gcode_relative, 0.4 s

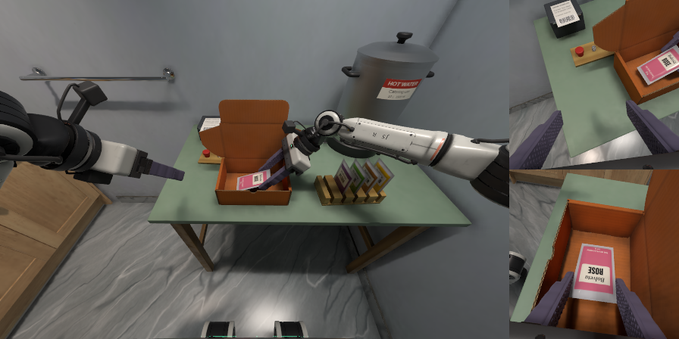R 525 -29 58, 0 61 -79, 100 0 -1, 64. L 441 236 182, 54 -15 -83, -26 -96 0, 100. Base. Head 0 46. Camera 151 0 487, 70 0 -72, 0 -100 0

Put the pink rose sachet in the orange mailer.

T1 G91 G1 X0.1 Y2.6 Z-31.4 A0.1 B0.1 C-0.5 S80.6
